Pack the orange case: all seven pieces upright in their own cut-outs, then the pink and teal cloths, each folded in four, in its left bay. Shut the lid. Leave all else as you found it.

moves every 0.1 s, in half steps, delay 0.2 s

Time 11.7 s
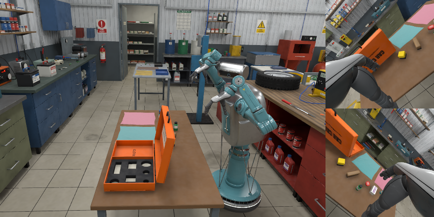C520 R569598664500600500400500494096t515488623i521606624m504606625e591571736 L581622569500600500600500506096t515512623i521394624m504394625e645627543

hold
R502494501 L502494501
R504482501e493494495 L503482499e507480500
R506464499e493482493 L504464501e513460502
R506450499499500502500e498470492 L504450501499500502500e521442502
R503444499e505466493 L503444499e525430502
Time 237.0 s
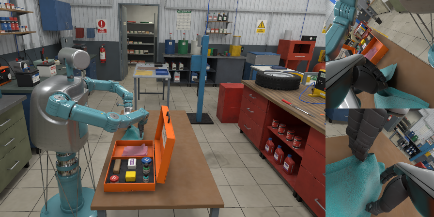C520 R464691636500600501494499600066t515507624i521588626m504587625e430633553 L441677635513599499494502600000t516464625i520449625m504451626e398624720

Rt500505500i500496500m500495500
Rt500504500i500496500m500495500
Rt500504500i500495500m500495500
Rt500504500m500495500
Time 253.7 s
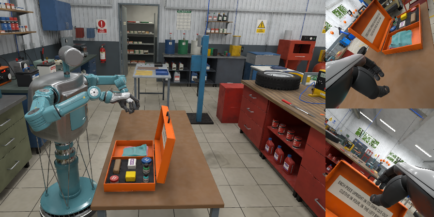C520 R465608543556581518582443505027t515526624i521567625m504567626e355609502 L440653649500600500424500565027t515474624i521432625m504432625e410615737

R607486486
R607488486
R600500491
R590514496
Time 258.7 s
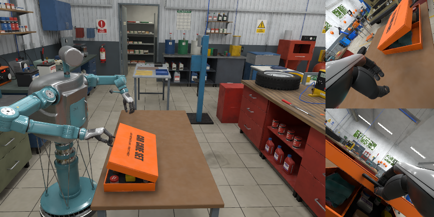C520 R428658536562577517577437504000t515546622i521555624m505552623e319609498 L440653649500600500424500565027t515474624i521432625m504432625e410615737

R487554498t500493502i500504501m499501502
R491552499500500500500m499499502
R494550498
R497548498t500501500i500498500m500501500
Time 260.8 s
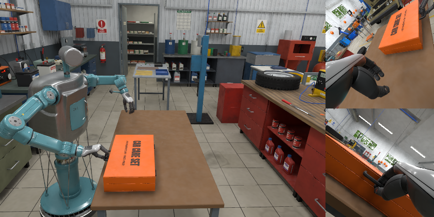C520 R423681535562576517577436504000t515546622i521555624m504553624e323618498 L440653649500600500424500565027t515474624i521432625m504432625e410615737

Rm500512502
Rm500512502
Rm499513503
Rm499514503
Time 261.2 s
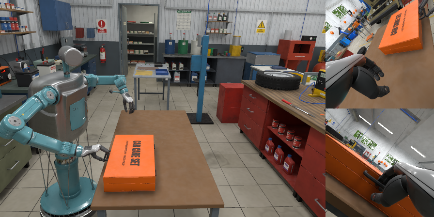C520 R422682535562576517577436504020t515528624i521566625m504559623e323618498 L440653649500600500424500565027t515474624i521432625m504432625e410615737

Rm499514504
Rm499515504
R506496499m499516504
R499486497m499516504
R487474494m500516504
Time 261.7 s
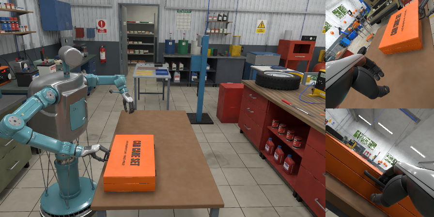C520 R422682535562576517577436504022t515527624i521566625m504563624e322618498 L440653649500600500424500565027t515474624i521432625m504432625e410615737

R475456490m500514503
R465444491m500508502
R461428490m500495499
R463416490m500489498e446422512
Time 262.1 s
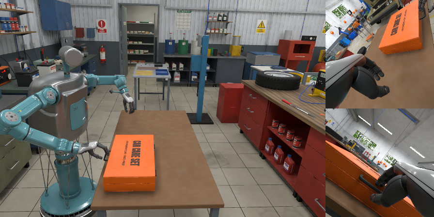C520 R418675534563576517577436504030t515527624i521567625m504578628e320613498 L440653649500600500424500565027t515474624i521432625m504432625e410615737

R471422493m500489498
R480440494
R489468498m500497499
R497488501
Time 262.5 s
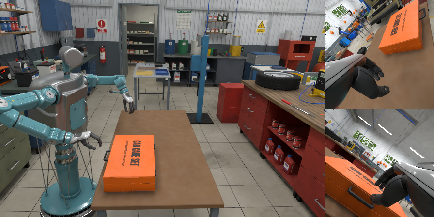C520 R411659532562576517577436504025t515527624i521566625m504568626e310597500 L440653649500600500424500565027t515474624i521432625m504432625e410615737

hold
hold
hold
hold
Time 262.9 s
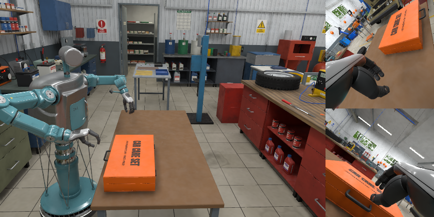C520 R410656532562576517577436504024t515527624i521566625m504566625e307594501 L440653649500600500424500565027t515474624i521432625m504432625e410615737

hold
hold
hold
hold
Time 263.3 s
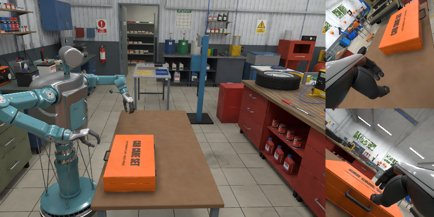C520 R410656532562576517577436504024t515527624i521566625m504566625e307594501 L440653649500600500424500565027t515474624i521432625m504432625e410615737

hold
hold
hold
hold
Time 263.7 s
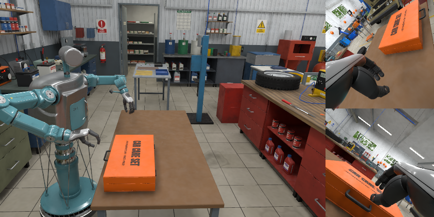C520 R410656532562576517577436504024t515527624i521566625m504566625e307594501 L440653649500600500424500565027t515474624i521432625m504432625e410615737

done
